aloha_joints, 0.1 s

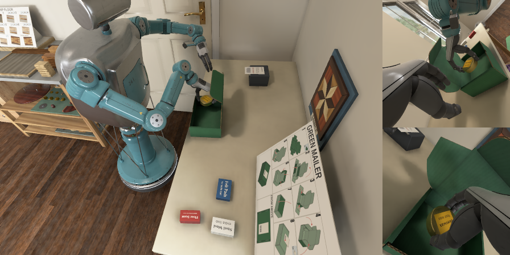R joints 56 -1 -63 99 8 -103 64, 487 61 843, 0 0 -100, 100 3 0, 61, tips 15 10 124, 22 85 125, 4 85 125. L joints 20 68 -13 123 95 -43 -42, 466 237 918, 34 -25 -91, -37 85 -37, 46, tips 15 -16 125, 21 -78 125, 4 -78 126. Torso joints 240. Base. Camera 665 -751 1561, -22 63 -74, 97 23 -10
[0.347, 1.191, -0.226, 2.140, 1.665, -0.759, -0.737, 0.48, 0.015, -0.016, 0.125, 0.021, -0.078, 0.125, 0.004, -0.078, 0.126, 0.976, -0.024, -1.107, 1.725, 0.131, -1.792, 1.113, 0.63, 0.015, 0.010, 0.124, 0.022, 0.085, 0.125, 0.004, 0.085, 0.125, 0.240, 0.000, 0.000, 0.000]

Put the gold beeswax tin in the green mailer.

[0.345, 1.192, -0.225, 2.140, 1.666, -0.758, -0.738, 0.48, 0.016, -0.016, 0.125, 0.021, -0.077, 0.126, 0.004, -0.078, 0.126, 0.940, 0.006, -1.132, 1.645, 0.127, -1.638, 1.073, 0.47, 0.016, 0.036, 0.120, 0.021, 0.067, 0.123, 0.004, 0.076, 0.124, 0.240, 0.000, 0.000, 0.000]
